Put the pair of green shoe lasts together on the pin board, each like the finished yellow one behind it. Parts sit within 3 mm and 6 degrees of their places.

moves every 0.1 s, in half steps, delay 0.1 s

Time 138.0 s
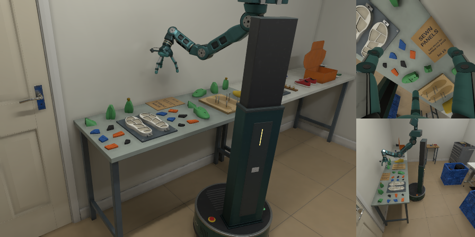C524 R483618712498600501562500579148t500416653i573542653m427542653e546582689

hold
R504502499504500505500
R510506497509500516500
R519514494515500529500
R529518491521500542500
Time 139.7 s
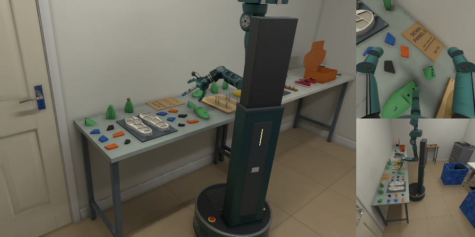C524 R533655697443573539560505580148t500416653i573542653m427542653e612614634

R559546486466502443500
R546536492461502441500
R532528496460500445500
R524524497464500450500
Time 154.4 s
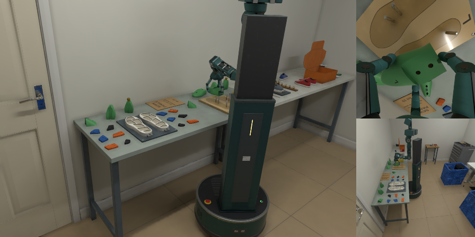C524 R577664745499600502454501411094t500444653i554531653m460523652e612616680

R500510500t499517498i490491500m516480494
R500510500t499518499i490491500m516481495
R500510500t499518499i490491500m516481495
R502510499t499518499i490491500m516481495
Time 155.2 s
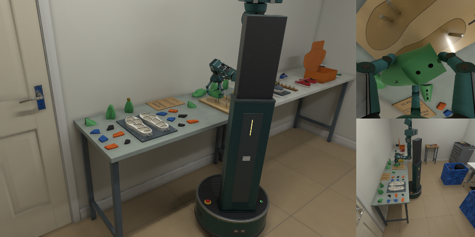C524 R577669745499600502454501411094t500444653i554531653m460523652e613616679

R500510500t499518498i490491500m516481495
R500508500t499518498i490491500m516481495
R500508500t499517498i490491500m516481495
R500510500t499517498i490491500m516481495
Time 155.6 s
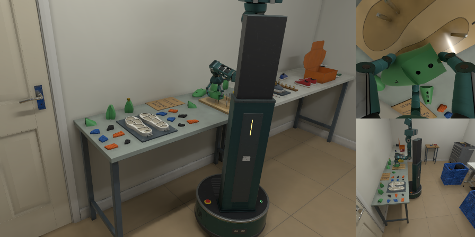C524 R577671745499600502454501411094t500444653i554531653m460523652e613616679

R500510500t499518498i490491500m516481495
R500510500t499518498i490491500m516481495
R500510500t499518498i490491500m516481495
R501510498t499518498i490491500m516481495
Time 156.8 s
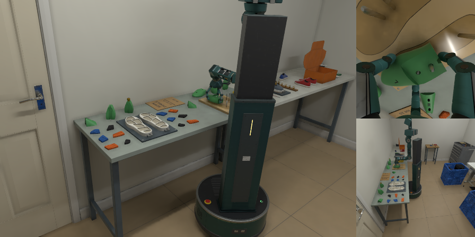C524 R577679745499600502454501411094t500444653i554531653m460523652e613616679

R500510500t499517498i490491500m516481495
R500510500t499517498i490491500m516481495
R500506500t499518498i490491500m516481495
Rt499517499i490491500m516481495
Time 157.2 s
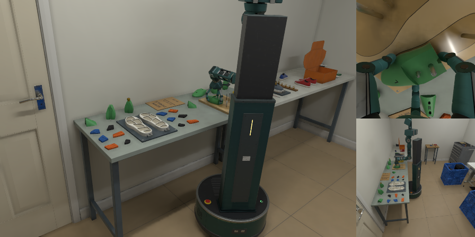C524 R576681745499600502454501411094t500444653i554531653m460523652e613616680

Rt499517499i490491500m516481495
Rt499517499i490491500m516481495
Rt499507500i501500500m509489498
Rt500488499i507504499m489506500
Rt500485498i508504499
Rt500484497i507504499m489506500
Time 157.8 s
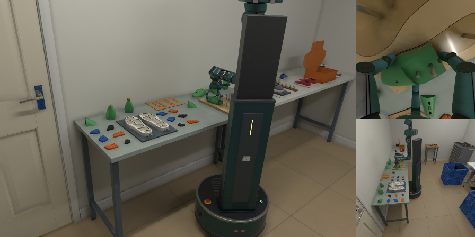C524 R577681745499600502454501411102t500438653i558533653m457525652e613616679

R500502500t500495500i504502500m489506499
Rt500505501i503502500m491505499
Rt500508502i503502500m493504500
Rt500507501i503502500
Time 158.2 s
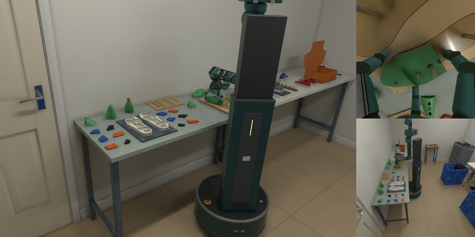C524 R577682745499600502454501411121t500432652i564537652m444532651e613616679

Rm497502501
Rm497502501
Rm497502500
Rm497502500
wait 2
R500478500
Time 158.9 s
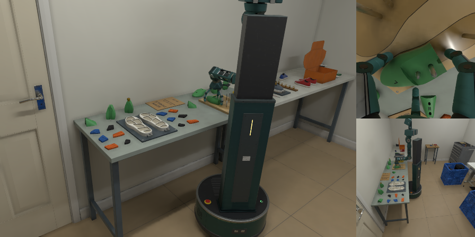C524 R577682745499600502454501411126t500437653i567539652m437536652e613616679

R500450500t500501500
R491426517500492500500
R477416540500480500500
R460426569500466500500
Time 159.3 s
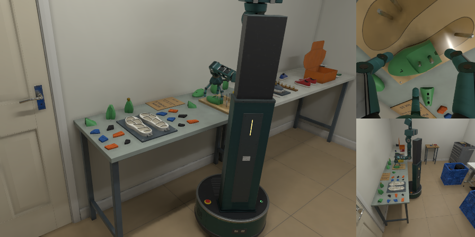C524 R574668749499600502460501408125t500437653i567539652m437536652e611617682

R448448589499456498500
R440470604499450498500
R437488609499446498500
R438506606499446498500
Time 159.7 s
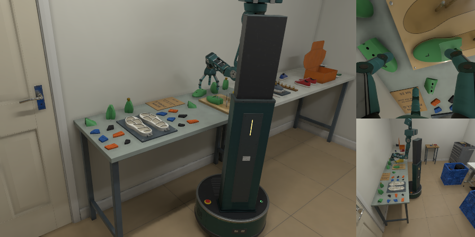C524 R562661769500600501494501400125t500437653i567539652m437536652e599614698

R441522603500448500500
R449530588501456502500
R459532573501464502500
R471534550501476502500
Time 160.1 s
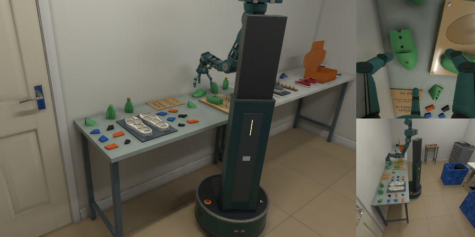C524 R551666790500600500529499404125t500437653i567539652m437536652e590607715

R482536531502484501500
R491528513502492499500
R497514503
hold
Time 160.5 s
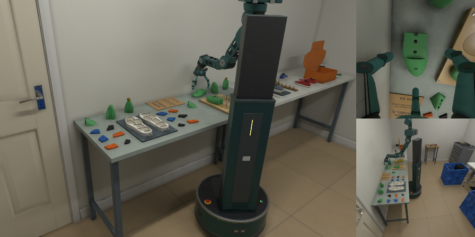C524 R549671793501600500533500406125t500437653i567539652m437536652e588604720

R499500498501500502500
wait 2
Ri496498500m497502500
Ri491495502m499501501
hold
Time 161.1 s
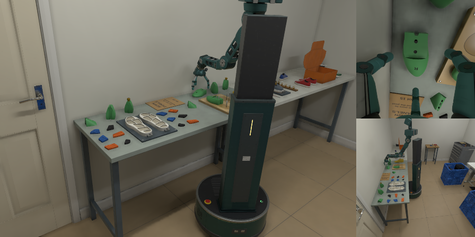C524 R549671793500600500533500406125t500437653i565537652m435537652e588604720

Ri492496501m499501501
Ri495497500m498501500
Ri496498500m497502500
Ri496498500m497502500
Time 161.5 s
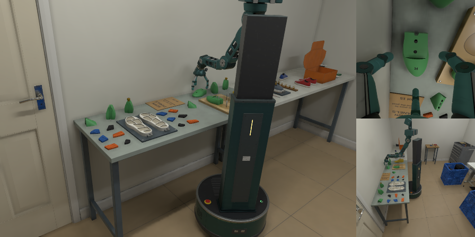C524 R549671792500600500533500406119t500438653i554531654m431540653e588604719

Rt500499500i496498499m497502500
Rm497502499
Ri497498499
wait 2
R499524498
R499548498
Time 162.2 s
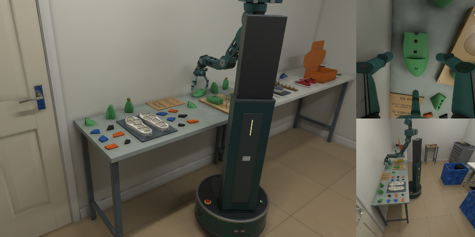C524 R549673792500600500533500406119t500437653i550529653m429541652e588604720

R499558498
R500550500
R499542498
R500532500
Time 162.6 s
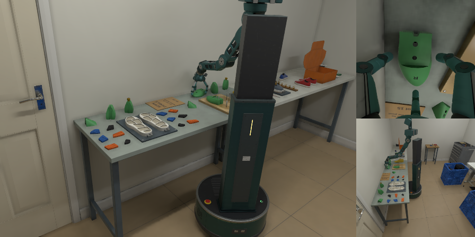C524 R549684792500600500533500406119t500437653i550529653m429541652e586601723

R500520500
R500510500
R500504500
hold
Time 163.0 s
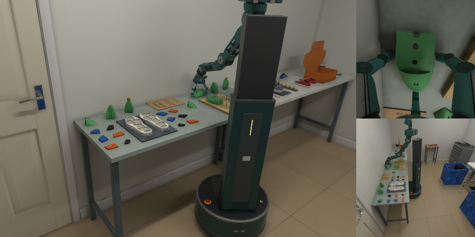C524 R549687792500600500533500406119t500437653i550529653m429541652e585600724

hold
Rt500499500i498499500m503498500
Rt500501500i496498500m505497500
Ri496498500m505497500
Ri496498500m505497500
Rt500501500i496498500m501500500
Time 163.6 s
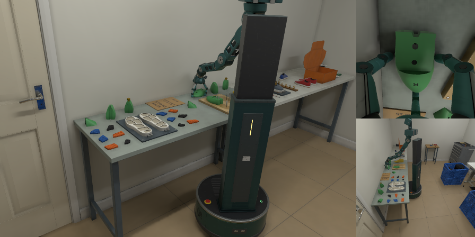C524 R549687792500600500533500406112t500438653i547527653m434538652e585600724

Rt500501500i496498500
Rt500502500i496498500
Rt500502500i500500499
Rt500503500i501500500
hold
Rt500502500
Rt500502500
hold
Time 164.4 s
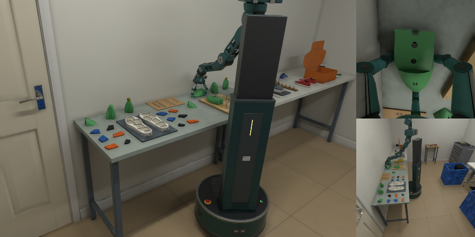C524 R549687792500600500533500406107t500443652i545526653m434538652e585600724

hold
Rt500501500
Rt500499500i496498500m505497501
Rt500505500i489493499m513493503
Rt500501500i496498500m504497500
Rt500498500i499499500m501499500
Rt500506500i490494499m510494502
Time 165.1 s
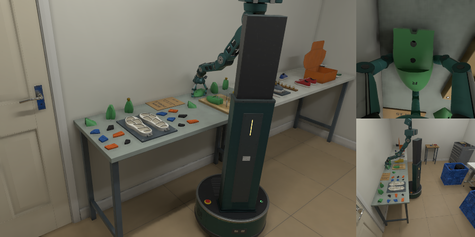C524 R549687792500600500533500406102t500443653i542524653m438536653e585600724

Rt500514499i481489496m520488502
Rt500519499i477486494m525485502
hold
Rt500517498i478486494
Ri478486494
R500500500499500498500i478486494m523486501
Ri478486494m523486501
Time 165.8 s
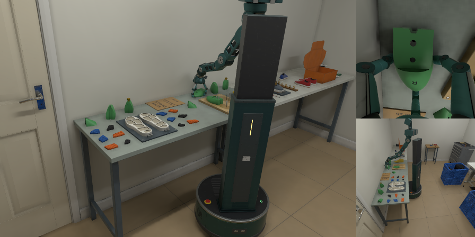C524 R549687792500600500533500406100t500444652i541524652m439535653e585600724

hold
R500498500
R500490500i478486494m523486501
R500478500i478486494m523486501
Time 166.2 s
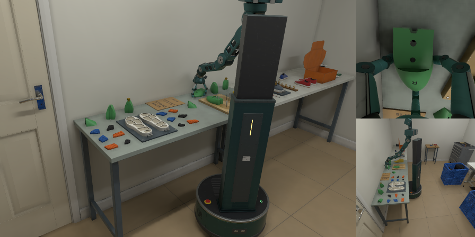C524 R549686792500600500533500406100t500444652i541524653m439535653e585600724

R499456502i478485494m523485501
R505438503500504500500i478485494m523485501
R528418510500514500500i478485494m523485501
R556408521500528500500i478485494m523485501
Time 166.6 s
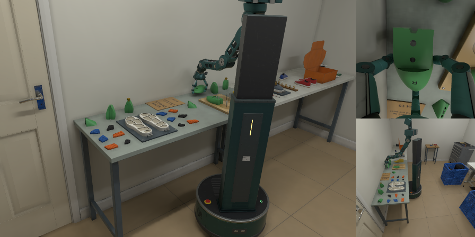C524 R551674793500600500529500404100t500444652i541524653m439535653e589604720

R583414531500542500500i478485494m523485501
R600432539500550500500i479485494m522485501
R600446539500550500500i479485494m522485501
R590452535499546498500i479485494m522485501
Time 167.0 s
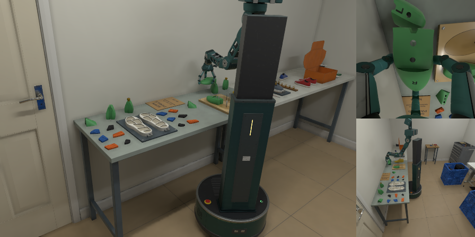C524 R570659800499600500497500400100t500444652i541524652m439535653e595605721

R574460530499538498500i479485494m522485501
R555470523501528498500i479484494m522485501
R531482512501516498500i479484494m522485501
R511492503i479484494m522485501
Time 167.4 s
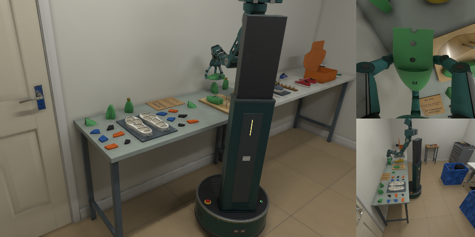C524 R581653805500600500476500403100t500444652i541524653m439535653e597603725

Ri479484494m522485501
R500498500i479484494m522485501
Ri479484494m522485501
Ri479484494m522484501 B492500506
Ri479484494m522484501 B479500516
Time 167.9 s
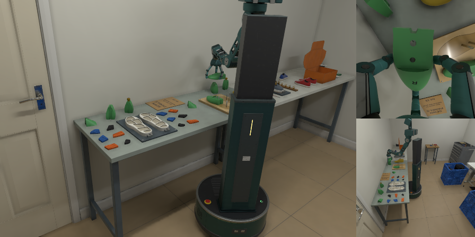C524 R582653805500600500476500403100t500444652i541524653m439535653e597603724

Ri479483494m522484501 B464499527
Ri480483494m522484501 B453499535
R498490486i480483494m522484501 B444498542
R499492490i480483494m521484501 B439498546
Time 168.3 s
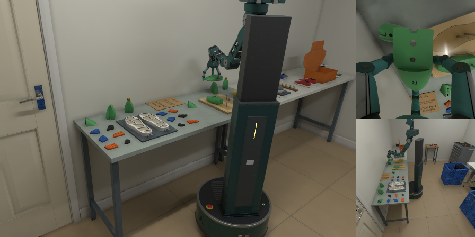C524 R569653782500600500486500401100t500444652i541524653m439535653e592603704

Ri480483494m521484501 B439497547
Ri480483494m521484501 B442498544
R501500504i480483494m521484501 B451498537
Ri480483494m521484501 B461499529
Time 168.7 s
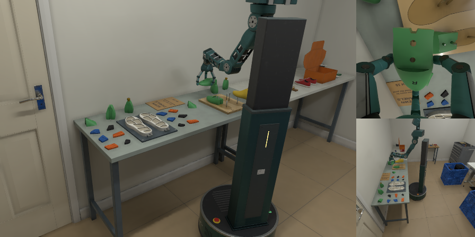C524 R557653753501600501497501400100t500444652i541524653m439535653e590603677

Ri480482494m521484501 B475499520
Ri480482494m521484501 B490500509
R500502508i480482494m521484501 B504500511
Ri480482494m521484501 B516500525
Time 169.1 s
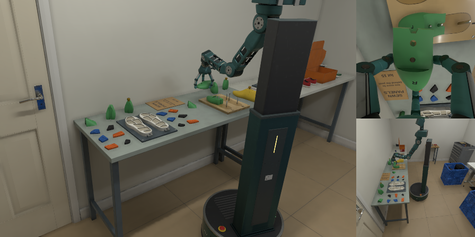C524 R553652741500600501502501400100t500444652i541524653m439535653e589603670

Ri480482494m521484501 B526501544
R495502504i480482494m521484501 B534502560
R494500500i480482494m521484501 B538502567
R493498498i480482494m520484501 B540502568
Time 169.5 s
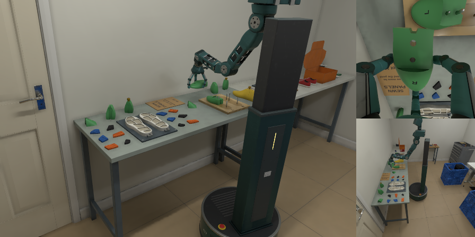C524 R528653743500600500518500402100t500444652i541524653m439535653e576603677

R498498499i480482494m520484501 B537502564
Ri481482494m520484501 B533502557
Ri481482494m520484501 B524501543
Ri481482494m520484501 B514501525
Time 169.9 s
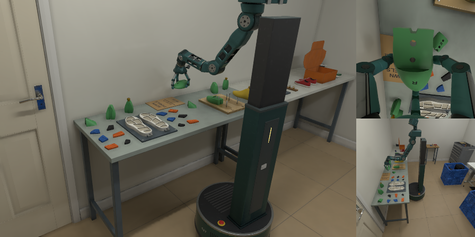C524 R504653740500600500533500406100t500444652i541524652m439535653e560603681

R505494496t500517498i481482494m520484501
R510494497i481482494m520484501
Ri481482494m520484501
Rt500518498i481482494m519484501
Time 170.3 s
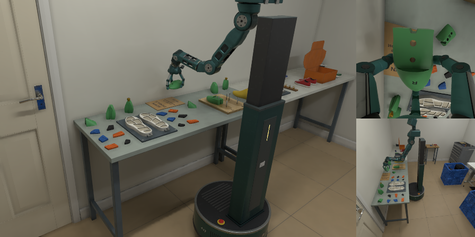C524 R501653738500600500535500406100t500444652i541524652m439535653e559603681

R497498503i481481494m519484501
Ri481481494m519484501
Ri481481494m519484501
Ri481481494m519484501
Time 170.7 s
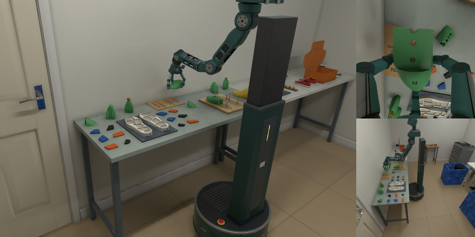C524 R501653738500600500535500406100t500444652i541524652m439535653e559603681

Ri481481494m519484501
Ri481481494m519484501
R502498501i481481494m519484501
R514500506500508500500i481481494m519484501
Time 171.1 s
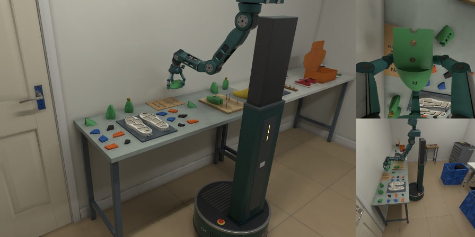C524 R501653738500600500535500406100t500444652i541524652m439535653e559603681

R532500509500518500500i481481494m518484501
R559500516500532500500i481481494m518484501
R582502523502542499500i481481494m518484501
R604504531502554499500i481481494m518484501
